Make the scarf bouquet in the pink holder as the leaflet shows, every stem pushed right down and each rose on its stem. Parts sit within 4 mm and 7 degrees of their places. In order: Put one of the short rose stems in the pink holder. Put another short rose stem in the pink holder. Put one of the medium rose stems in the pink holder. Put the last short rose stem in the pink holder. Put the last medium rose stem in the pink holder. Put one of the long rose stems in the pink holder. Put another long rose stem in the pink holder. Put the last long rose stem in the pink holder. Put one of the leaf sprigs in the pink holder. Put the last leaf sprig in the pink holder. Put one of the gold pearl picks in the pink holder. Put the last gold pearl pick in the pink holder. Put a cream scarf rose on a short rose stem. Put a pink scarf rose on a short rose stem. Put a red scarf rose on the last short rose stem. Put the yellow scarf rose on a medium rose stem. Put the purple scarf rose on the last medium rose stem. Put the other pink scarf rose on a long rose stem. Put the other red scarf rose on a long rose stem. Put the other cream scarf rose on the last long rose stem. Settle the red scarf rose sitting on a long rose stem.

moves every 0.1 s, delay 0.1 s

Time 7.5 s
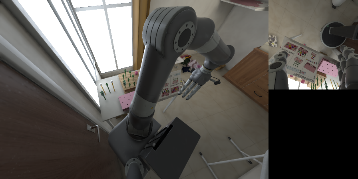C555 R604635349500600500429500429152t500408676i530590678m500590678r470590678e521526312

hold
B500500498
B500500494
B500500488
B500500482
B500500476
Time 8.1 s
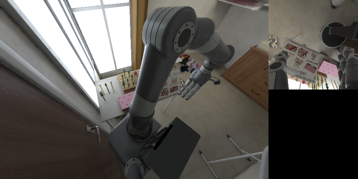C555 R604635349500600500429500429152t500408676i530590678m500590678r470590678e521526312

B500500470
B500500465
R501500499 B500500460
B500500455
B500500449
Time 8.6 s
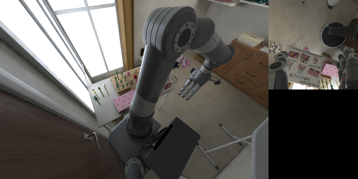C555 R604635349500600500429500429152t500408676i530590678m500590678r470590678e521526312

B500500445
B500500441
B500500436
B500500432
B500500429
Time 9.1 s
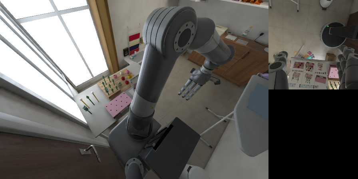C555 R604635349500600500429500429152t500408676i530590678m500590678r470590678e521526312

B500500427
B500500424
B500500421
R500500499 B500500419
B500500418
